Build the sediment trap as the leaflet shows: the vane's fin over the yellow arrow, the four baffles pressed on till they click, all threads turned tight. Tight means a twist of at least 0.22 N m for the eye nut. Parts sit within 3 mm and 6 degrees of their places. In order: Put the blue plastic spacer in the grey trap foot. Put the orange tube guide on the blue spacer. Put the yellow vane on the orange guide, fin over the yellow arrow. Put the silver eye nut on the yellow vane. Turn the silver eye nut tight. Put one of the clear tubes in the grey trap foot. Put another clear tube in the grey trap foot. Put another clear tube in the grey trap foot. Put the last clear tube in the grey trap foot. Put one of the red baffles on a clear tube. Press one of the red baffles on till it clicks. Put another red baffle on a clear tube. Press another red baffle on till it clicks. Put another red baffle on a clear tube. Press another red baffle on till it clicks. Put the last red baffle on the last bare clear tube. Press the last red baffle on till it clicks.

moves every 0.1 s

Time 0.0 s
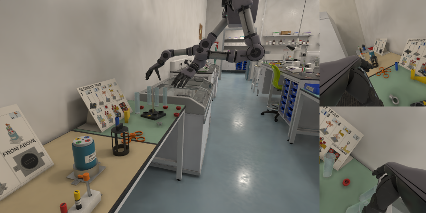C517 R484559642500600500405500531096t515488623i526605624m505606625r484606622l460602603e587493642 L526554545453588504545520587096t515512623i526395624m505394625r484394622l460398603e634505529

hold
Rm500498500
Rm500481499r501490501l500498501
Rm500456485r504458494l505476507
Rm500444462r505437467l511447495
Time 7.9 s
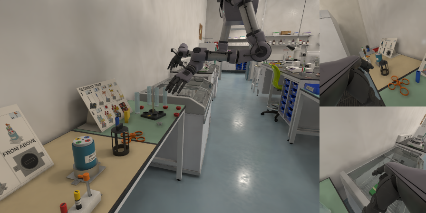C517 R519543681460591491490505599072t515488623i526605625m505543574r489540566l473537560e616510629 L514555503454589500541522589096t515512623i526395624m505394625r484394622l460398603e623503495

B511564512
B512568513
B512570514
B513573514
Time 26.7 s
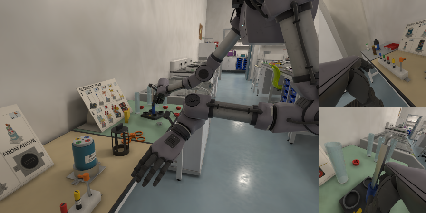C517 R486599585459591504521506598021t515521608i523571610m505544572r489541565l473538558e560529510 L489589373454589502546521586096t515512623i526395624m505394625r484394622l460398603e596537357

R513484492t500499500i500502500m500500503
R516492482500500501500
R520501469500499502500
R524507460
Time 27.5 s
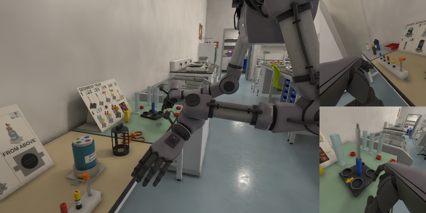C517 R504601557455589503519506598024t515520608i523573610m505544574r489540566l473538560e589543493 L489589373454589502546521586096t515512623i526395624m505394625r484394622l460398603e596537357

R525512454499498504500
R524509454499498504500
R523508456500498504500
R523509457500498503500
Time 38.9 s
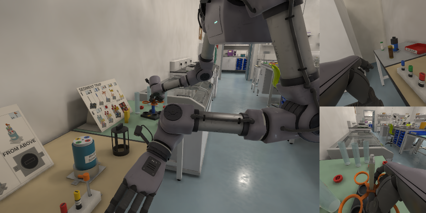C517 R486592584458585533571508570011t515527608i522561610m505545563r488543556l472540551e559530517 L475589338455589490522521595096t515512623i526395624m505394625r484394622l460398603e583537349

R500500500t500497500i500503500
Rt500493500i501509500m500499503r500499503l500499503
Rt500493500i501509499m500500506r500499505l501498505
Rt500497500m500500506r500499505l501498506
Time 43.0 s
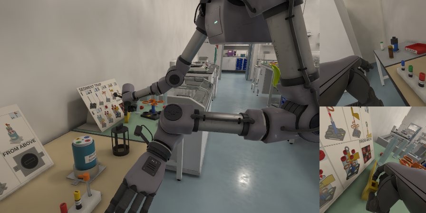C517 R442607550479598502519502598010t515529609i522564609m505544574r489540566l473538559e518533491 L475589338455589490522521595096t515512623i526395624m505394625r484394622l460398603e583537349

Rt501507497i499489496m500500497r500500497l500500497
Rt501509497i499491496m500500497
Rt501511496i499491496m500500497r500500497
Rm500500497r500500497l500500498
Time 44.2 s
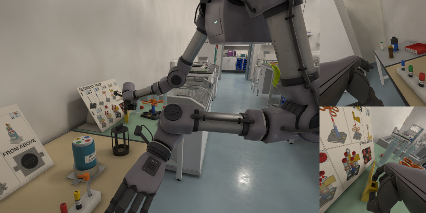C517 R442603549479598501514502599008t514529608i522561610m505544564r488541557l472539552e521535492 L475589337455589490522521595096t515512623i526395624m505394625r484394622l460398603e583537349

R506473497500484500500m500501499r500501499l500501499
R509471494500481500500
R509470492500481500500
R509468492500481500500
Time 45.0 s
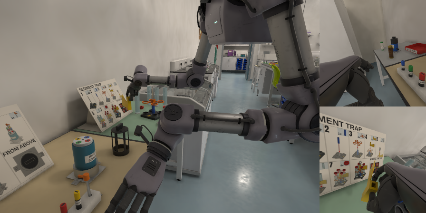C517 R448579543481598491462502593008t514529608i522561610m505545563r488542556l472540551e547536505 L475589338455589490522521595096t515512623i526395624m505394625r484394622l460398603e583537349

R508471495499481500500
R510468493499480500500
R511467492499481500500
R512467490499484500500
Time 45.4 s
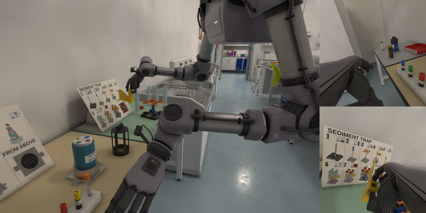C517 R452566540485598486438502579008t514529608i522561610m505545563r488542556l472540551e557529518 L475589338455589490522521595096t515512623i526395624m505394625r484394622l460398603e583537349

R511472491499489500500
R507483494499494500500
hold
Rt503509497r500501500
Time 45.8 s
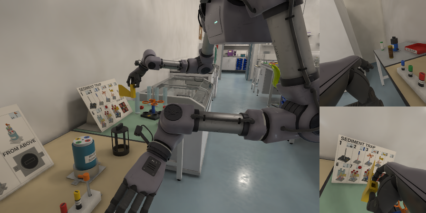C517 R456558537487598484430502572008t514529608i522561610m505545563r488542556l472540551e562521527 L475589338455589490522521595096t515512623i526395624m505394625r484394622l460398603e583537349

hold
hold
hold
R500499500 B499499501
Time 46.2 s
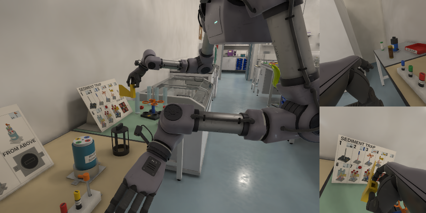C517 R455558537487598483430503572008t515529608i522560610m505545563r488543556l472540551e562521527 L475589338455589490522521595096t515512623i526395624m505394625r484394622l460398603e583537349

B496497503
B493493506
B489488510
R500500501 B485484514
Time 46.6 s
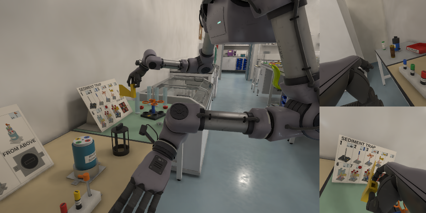C517 R456558538487598483429503570008t515529608i522560610m505545563r488543556l472540551e563521530 L480589339456589489520521596096t515512623i526395624m505394625r484394622l460398603e587537352

B481481517
B478477520
B475474524
B472470527
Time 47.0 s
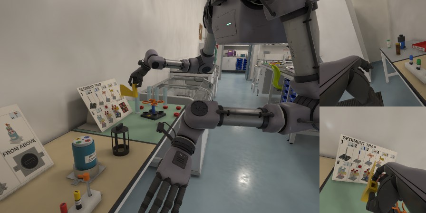C517 R458558541488598482425503566008t515529608i522560610m505545563r488543556l472540551e565521539 L495589344456589487514521597096t515512623i526395624m505394625r484394622l460398603e600537362

B469467530
B465463532
B462460536
B460457538
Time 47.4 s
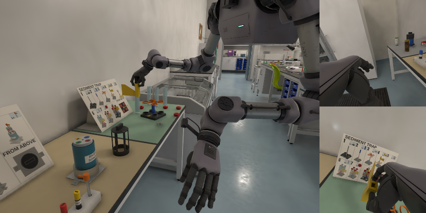C517 R462558545490598481419503558008t515529608i522560610m505545563r488543556l472540551e568521553 L517589352458589483504521598096t515512623i526395624m505394625r484394622l460398603e618537380

B458454541
B455451543
B453449545
B452448545
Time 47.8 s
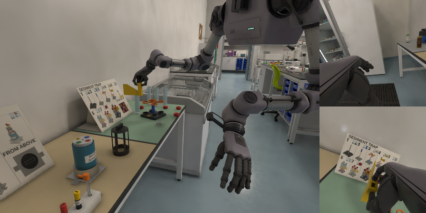C517 R466558552492598480412503547008t515529608i522560610m505545563r488543556l472540551e570521572 L545589367460589477492521597096t515512623i526395624m505394625r484394622l460398603e641537407

B451447547
B450445548
Ri499489494 B449444550
B449443550
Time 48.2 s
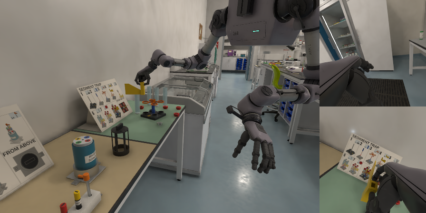C517 R468558559495598479406503535008t515529608i522560610m505545563r488543556l472540551e569521593 L573589388464589472479521595096t515512623i526395624m505394625r484394622l460398603e662537440

B448442551
B447441551
B447443550
B448443550
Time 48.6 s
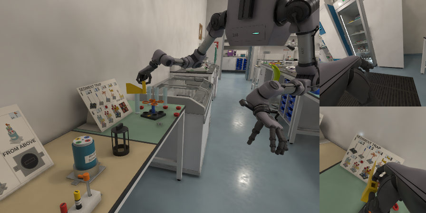C517 R470558567498598479402503520008t515529608i522560610m505545563r488543556l472540551e565521616 L599589413468589467465521591096t515512623i526395624m505394625r484394622l460398603e680537478

B449444549
B450445549
B451446547
B452448546
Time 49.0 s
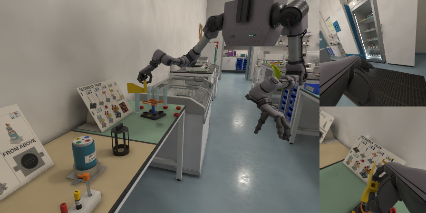C517 R471558575501598479400503507008t515529608i522560610m505545563r488543556l472540551e557521637 L620589440473589463452521585096t515512623i526395624m505394625r484394622l460398603e691537516

B453449545
B455451543
B457453541
B460457538
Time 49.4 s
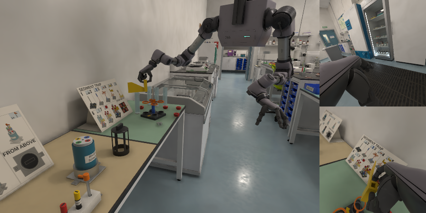C517 R471558582504598479400503494008t515529608i522560610m505545563r488543556l472540551e549521654 L635589467478589460442521579096t515512623i526395624m505394625r484394622l460398603e696537552

B462459537
B464462534
B467465531
B471469527
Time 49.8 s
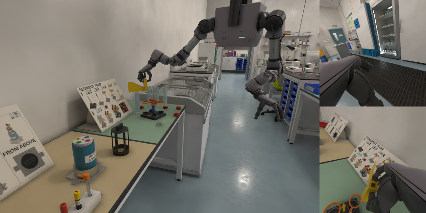C517 R470558588506598480401503485008t515529608i522560610m505545563r488543556l472540551e540521667 L644589489482589458435521573096t515512623i526395624m505394625r484394622l460398603e697537580

R500500499499500500500 B474473525
B477477521
B480480518
R500499499 B485484514
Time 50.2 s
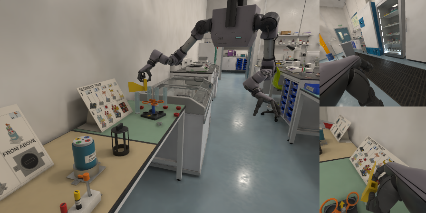C517 R469558591507598479402503479008t515529608i522560610m505545563r488543556l472540551e534520676 L649589502485589457431521569096t515512623i526395624m505394625r484394622l460398603e696537598

B489488511
B492492508
B495495504
hold
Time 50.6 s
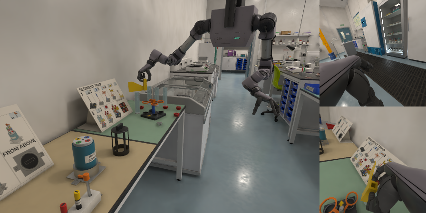C517 R469558592508598479403503477008t515529608i522560610m505545563r488543556l472540551e532520679 L650589507485589457430521568096t515512623i526395624m505394625r484394622l460398603e696537605

R500500499t501509497i499489493
hold
hold
hold
hold
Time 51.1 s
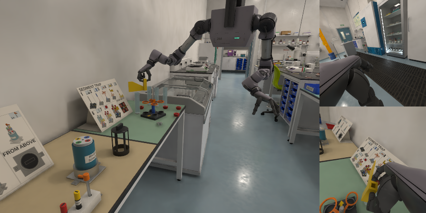C517 R469558592507598479403503477008t515529608i522560610m505545563r488543556l472540551e532521679 L650589507485589457430521568096t515512623i526395624m505394625r484394622l460398603e696537605

hold
R501498500500499500500
R502495499500497500500
R503490498499493500500
R504485496499490500500
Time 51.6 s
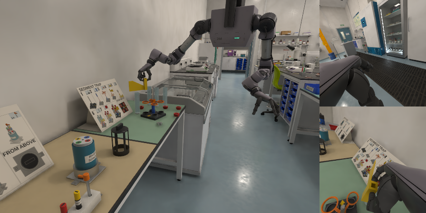C517 R470556591508597479404502472008t515529608i522560610m505545563r488543556l472540551e530518681 L650589506485589457430521568096t515512623i526395624m505394625r484394622l460398603e696537605

R506481495499487500500
R510479493499484500500
R515480491500482500500
R519483489500482499500
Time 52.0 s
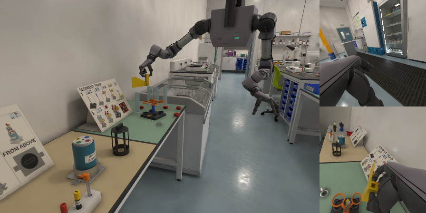C517 R474548589512597481412502452008t515529608i522560610m505545563r488543556l472540551e522504687 L650589507485589457430521568096t515512623i526395624m505394625r484394622l460398603e696537605

R521490488500483499500
R520496489500485500500
R516502492500489501500
R512505494501492500500
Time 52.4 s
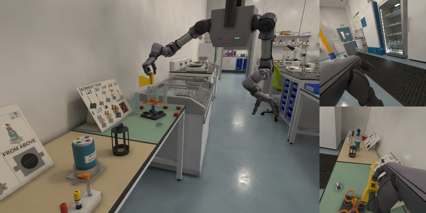C517 R482546585516598485424502435008t515529608i522560609m505545563r488543556l472540551e521504687 L650589507485589457430521568096t515512623i526395624m505394625r484394622l460398603e696537605

R506505497501495500500
R502504498500497500500
hold
hold
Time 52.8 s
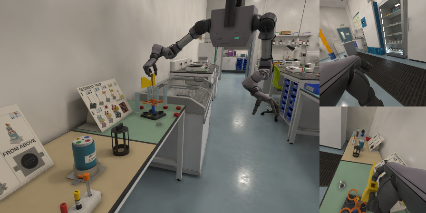C517 R484548584517598486428502431008t515529608i522560609m505545563r488543556l472540551e523507685 L650589507485589457430521568096t515512623i526395624m505394625r484394622l460398603e696537605

R500500500
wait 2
R501501500
R501503499499500500500
R501505499
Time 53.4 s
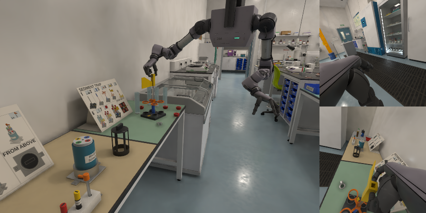C517 R484549584517597485428502431008t515529608i522560609m505545563r488543556l472540551e523508685 L650589507485589457430521568096t515512623i526395624m505394625r484394622l460398603e696537605

R500507500499500500500
R500509501498501500500
R500511501
R500512501
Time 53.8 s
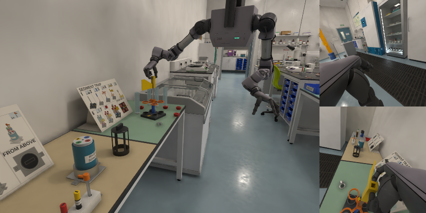C517 R484553584517597483427501432008t515529608i522560609m505545563r488543556l472540551e526511685 L650589507485589457430521568096t515512623i526395624m505394625r484394622l460398603e696537605

R500511500
R500508500
hold
hold
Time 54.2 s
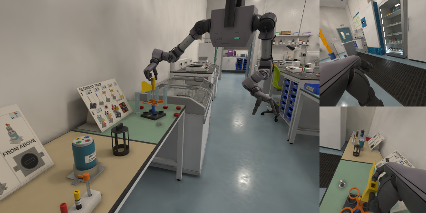C517 R484555584517597483427501432008t515529608i522560609m505545563r488543556l472540551e529514684 L650589507485589457430521568096t515512623i526395624m505394625r484394622l460398603e696537605

hold
R500512500
R500525500
R501534500
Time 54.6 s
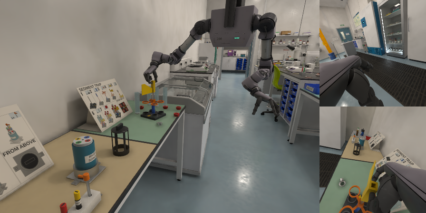C517 R484562584517597483427501432008t515529608i522560609m505545563r488543556l472540551e532519682 L650589507485589457430521568096t515512623i526395624m505394625r484394622l460398603e696537605

R500535500
R500527500500499500500
R501519500500498500500
R500510500500497501500
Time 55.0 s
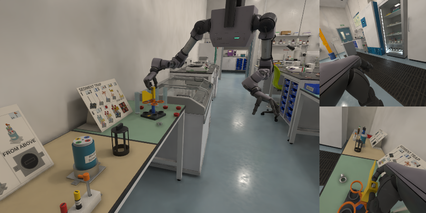C517 R484572584517597484428501430008t515529608i522560609m505545563r488543556l472540551e539526678 L650589507485589457430521568096t515512623i526395624m505394625r484394622l460398603e696537605

R500507500500496500500
hold
Rt503509498
hold
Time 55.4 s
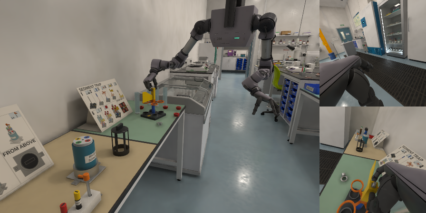C517 R484573584518597484431501428008t515529608i522560609m505545563r488543556l472540551e539526677 L650589507485589457430521568096t515512623i526395624m505394625r484394622l460398603e696537605

hold
R500501500t501505499i500494497
R500502500t499500500i500499500
Ri500501500
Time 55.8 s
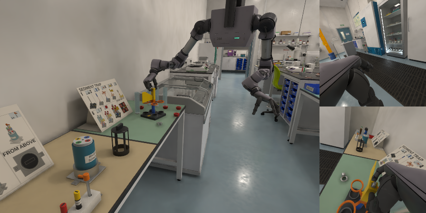C517 R484574584518597484431501428010t515528609i522561610m505545563r488543556l472540551e539526677 L650589507485589457430521568096t515512623i526395624m505394625r484394622l460398603e696537605

Rt499499500
Ri500501500
Rt500498500i500501500
Rt500494501i500506500m500500501
Rt501492500i501510499m500499505r500498504l500499504
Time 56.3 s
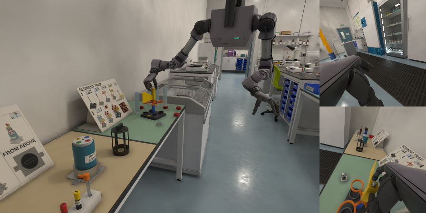C517 R484574584518597484430501428014t514525609i522563610m505545563r488543556l472540551e539527677 L650589507485589457430521568096t515512623i526395624m505394625r484394622l460398603e696537605

Rt501496500i501507500m500500506r500497506
R500500499t501500499m500500506r500497507l500499504
Rm500500506r500499506l500499504
Rm500499505r500500504l500499504
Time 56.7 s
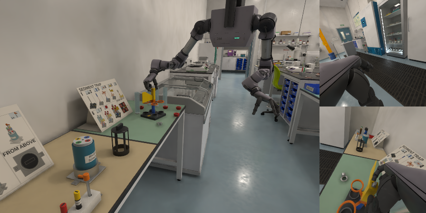C517 R484574584518597484431501428021t515522609i523570610m505544570r489540563l473539555e539527677 L650589507485589457430521568096t515512623i526395624m505394625r484394622l460398603e696537605

Rt500501500l500499504
Rm500500502r500500501
R499494501t500498500i500502500l500499501
R497483502
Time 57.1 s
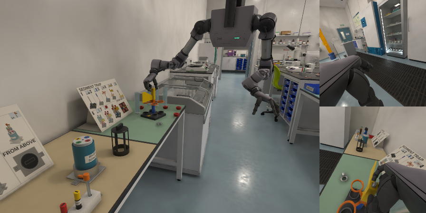C517 R484573584518597484430501428020t516522609i523571610m505544574r489540566l473538559e539526677 L650589507485589457430521568096t515512623i526395624m505394625r484394622l460398603e696537605

R495471501501502500500
R496465497504507500500
R499471487506511500500
R504484474507514500500
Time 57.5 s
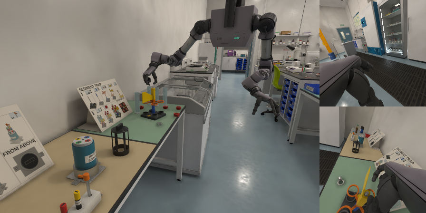C517 R482561583516598487425504434023t515520608i523572610m505544574r489540566l473537559e534524676 L650589507485589457430521568096t515512623i526395624m505394625r484394622l460398603e696537605

R507499460507516500500
R509511449507516500500
R509518443506514500500
R507521442505512501500
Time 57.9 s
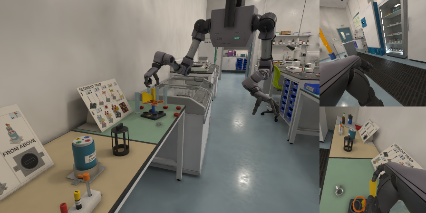C517 R485564564515599492412509453023t516520608i523572610m505544574r489540566l473537559e550540638 L650589506486589456429522567096t515512623i526395624m505394625r484394622l460398603e695537605

R506524444504511502500
R506528447503512502500
R509535455502513502500
R512543465500515502500
